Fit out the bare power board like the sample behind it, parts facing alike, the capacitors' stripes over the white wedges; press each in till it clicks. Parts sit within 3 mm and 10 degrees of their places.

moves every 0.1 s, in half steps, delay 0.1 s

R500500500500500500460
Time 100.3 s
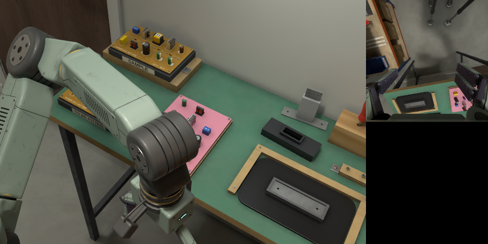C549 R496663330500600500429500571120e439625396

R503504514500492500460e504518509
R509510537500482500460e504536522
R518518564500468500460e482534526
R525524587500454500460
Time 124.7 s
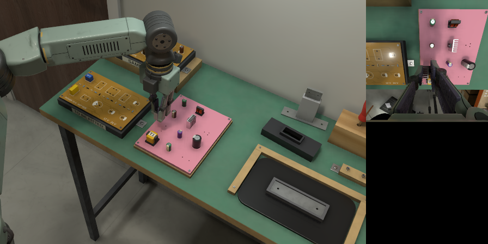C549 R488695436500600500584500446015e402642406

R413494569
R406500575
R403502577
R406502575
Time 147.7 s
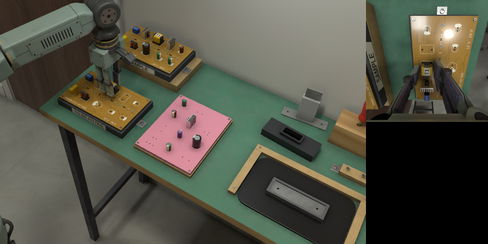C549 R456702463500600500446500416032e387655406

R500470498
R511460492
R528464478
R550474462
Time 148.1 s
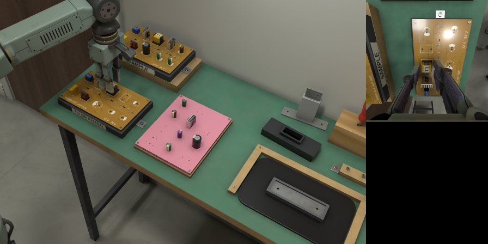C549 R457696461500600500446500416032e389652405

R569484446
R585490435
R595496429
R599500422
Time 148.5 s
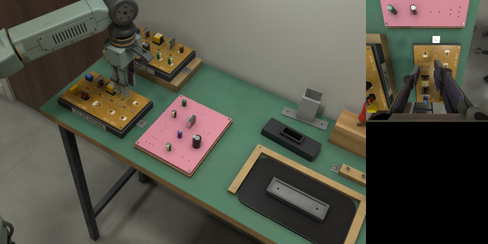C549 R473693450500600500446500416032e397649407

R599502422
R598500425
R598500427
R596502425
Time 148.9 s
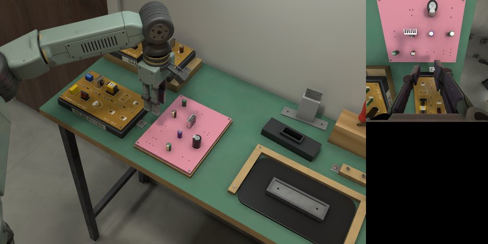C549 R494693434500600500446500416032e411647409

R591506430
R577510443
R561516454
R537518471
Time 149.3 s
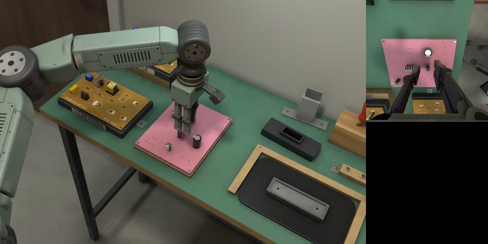C549 R512695420500600500446500416032e425647409

R516518487
R504514497
R498510502
hold
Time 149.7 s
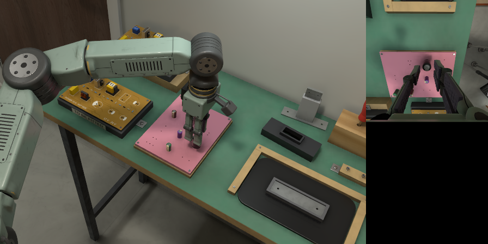C549 R515698417500600500446500416032e426648409

hold
hold
R500520500
R500540500
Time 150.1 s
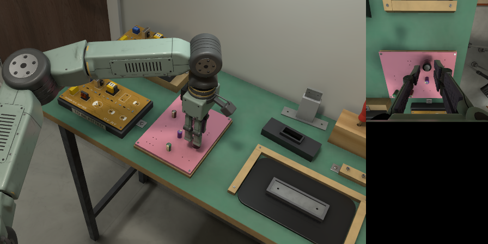C549 R515700417500600500446500416032e426649409

R500540500
R500522500
R500506500
R500502500
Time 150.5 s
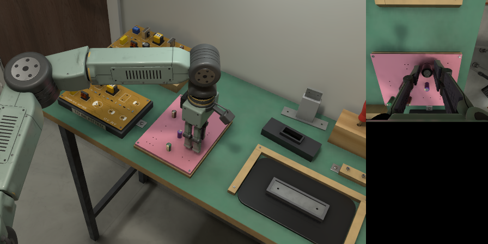C549 R515705418500600500446500416032e425652410

R500502500500500500478
hold
hold
hold
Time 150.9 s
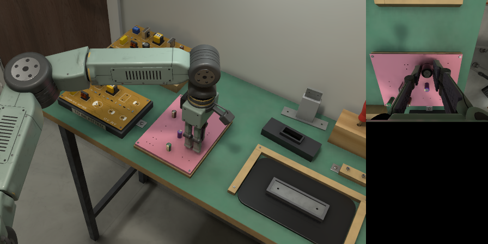C549 R515706418500600500446500416022e425652410

hold
hold
hold
hold
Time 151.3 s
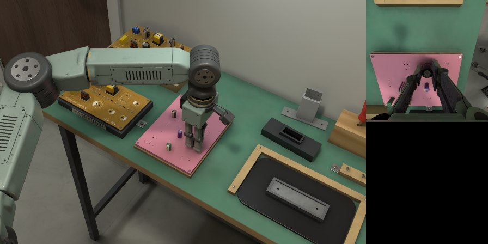C549 R515706418500600500446500416021e425652410

hold
hold
R500476500
R496452501
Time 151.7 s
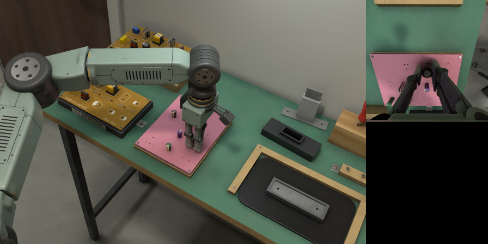C549 R515704418500600500446500416020e425651410

R479438510
R457442520
R431458533
R410480543
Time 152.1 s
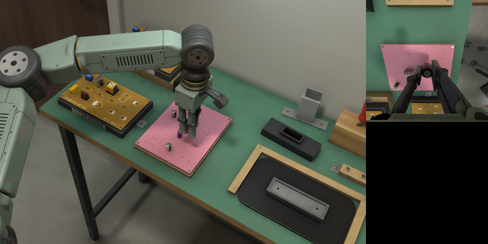C549 R507692421500600500446501416020e418646409

R397494550
R390500551
R386500552
R384500554
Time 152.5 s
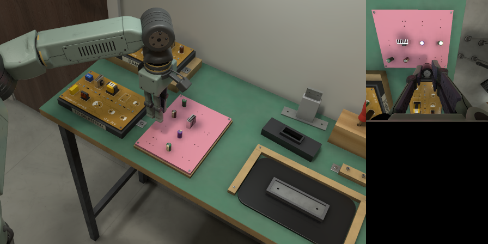C549 R484692432501600500446501416020e398647407

R388500554
R388502554
R394504551
R403510547
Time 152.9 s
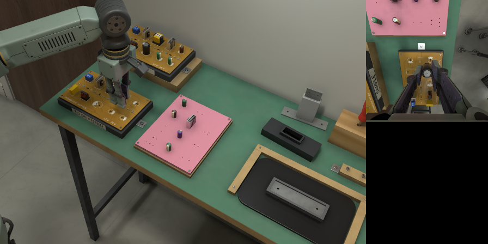C549 R460692443501600500446500416020e381649402

R423520537
R442530527
R470532514
R491530504
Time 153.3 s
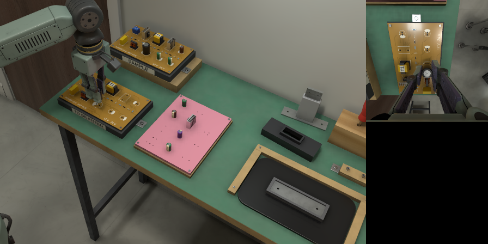C549 R447698449500600500446500416020e374653399

R502520500
R502512500
hold
R500502500
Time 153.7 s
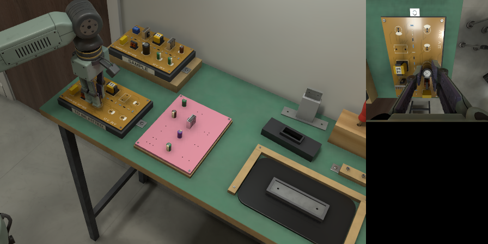C549 R447701449500600500446500416020e373654399

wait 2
R500502500
R500504500
R500508500
R500512500
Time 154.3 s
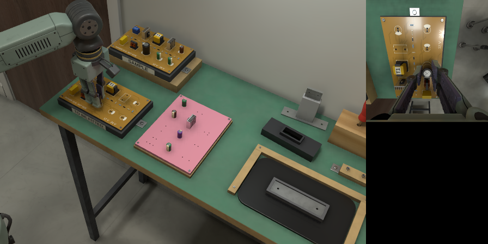C549 R447701449500600500446500416020e373655399

R500510500
hold
hold
R500520500
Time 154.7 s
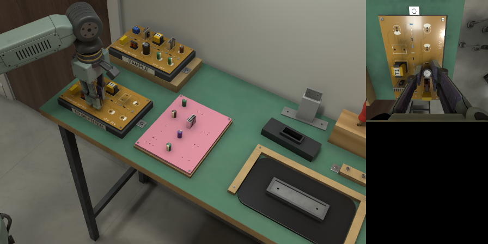C549 R447702449500600500446500416020e373655399

R500534500
R500536500
R500532500
R500516500
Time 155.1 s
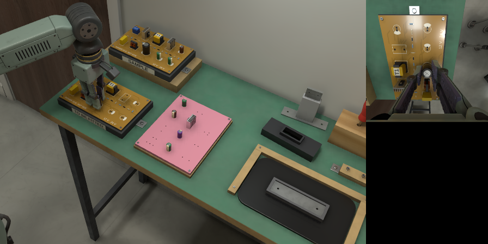C549 R447703449500600501446501416020e373656399

R500500500
R500496498
hold
hold
R500496500500500500510
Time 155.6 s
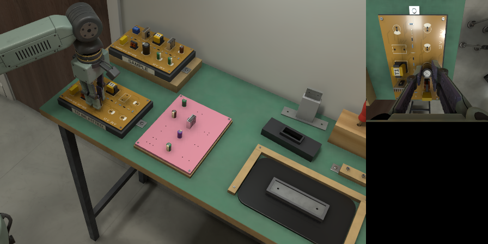C549 R447703449500600501446501416020e373655399

R500496500500500500509
hold
R500500500
R500488500
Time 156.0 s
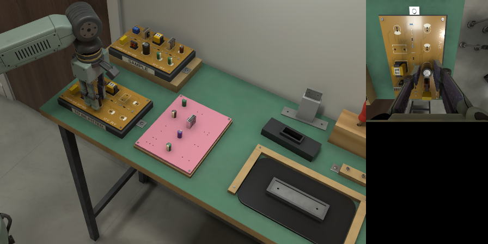C549 R447702449500600501446501416030e373655399

R500466500
R513456495500492500500
R535466491498476500500
R567478487498454500497
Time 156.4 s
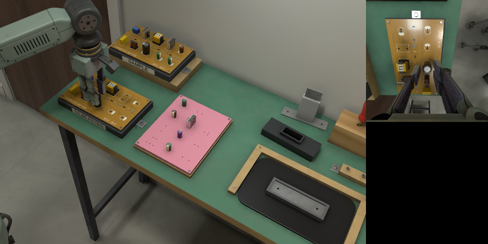C549 R449696448500600500450501413030e376651400

R592488481500436500500e564484525
R613492475500420500500
R623498473500414500500
R627500472500410500500
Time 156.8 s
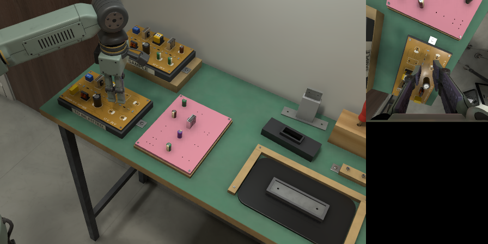C549 R470693444500600500497500400027e393647405

R631500471502406500500
R627502472502408500500
R617506474500416498500
R599514477502428498500
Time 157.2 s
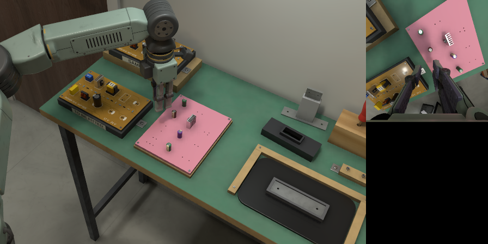C549 R497693438499600500559500420027e416643408

R578522481502442500500
R549526489500464500500
R522522496500484498500
R504516501
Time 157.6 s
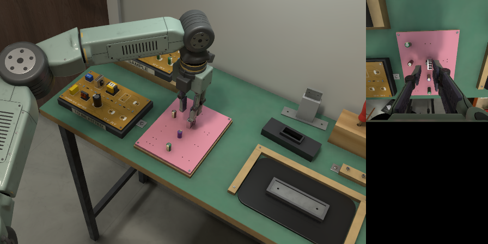C549 R511698435499600500584501446027e426644407

R498508502
R500504500
hold
hold
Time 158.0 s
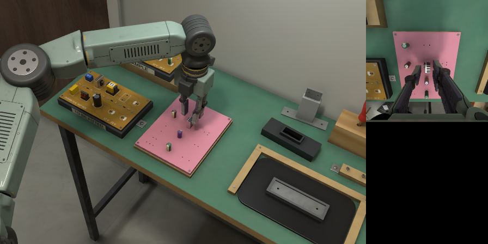C549 R512699435500600500584500446027e426644408

hold
R500518500
R500534500
R498534500
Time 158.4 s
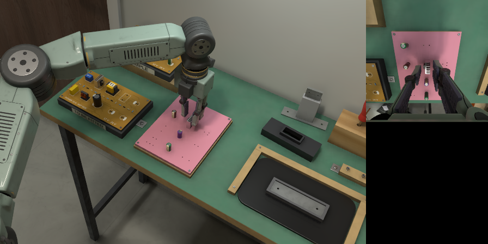C549 R512703435500600500584500446027e425646408

R498520500
hold
hold
R502500500500500500481
hold
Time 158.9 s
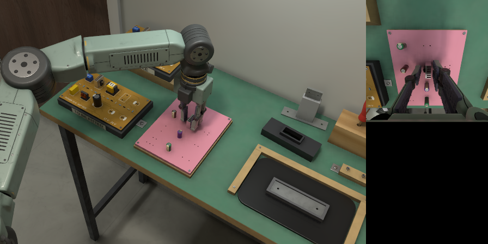C549 R511705435500600500584500446027e425647409

R500500500
hold
hold
hold
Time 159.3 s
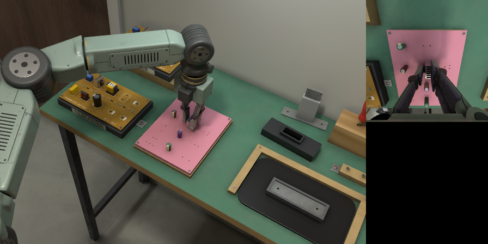C549 R511706435500600500584500446016e425647409

hold
hold
hold
hold
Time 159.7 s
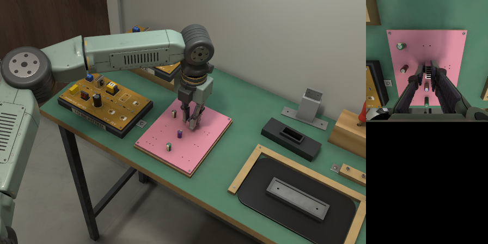C549 R511705435500600500584500446015e425647409

R500476500
R496452501
R478440510
R453442523
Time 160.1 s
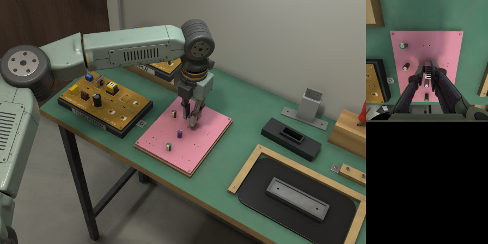C549 R511699435500600500584500446015e424643408

R427460534
R407482544
R390494551
R382498555
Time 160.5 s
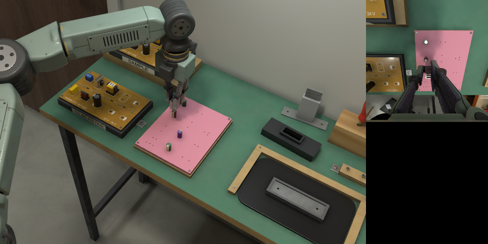C549 R494692443500600500584500446015e410641407

R386504552
R397510548
R420520540
R440530530
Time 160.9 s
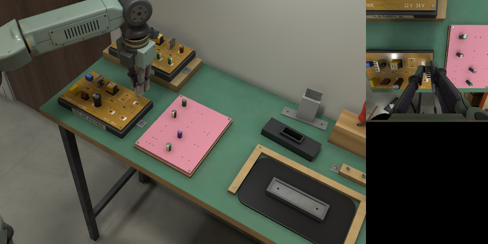C549 R471693454500600500584500446015e395643404

R468534514
R489530504
R498520500
R500512500
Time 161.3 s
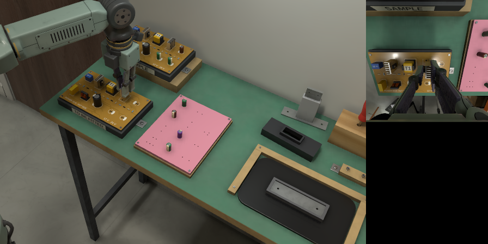C549 R465699456500600500584500446015e392645404

hold
hold
hold
R502502500
R502506502
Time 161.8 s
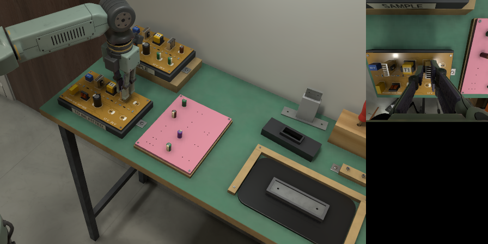C549 R465700456500600500584500446015e392646405

R500510500
R500512500
R500508500
hold
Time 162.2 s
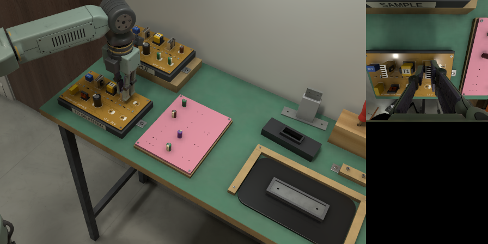C549 R465702456500600500584500446015e392647405

R500504500
hold
R500508500
R500520500
R500536500
R500538500
hold
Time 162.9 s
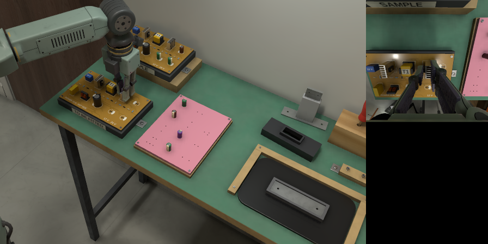C549 R465703456500600501584500446015e391647405

R500518500
R500500500
R500496500
hold
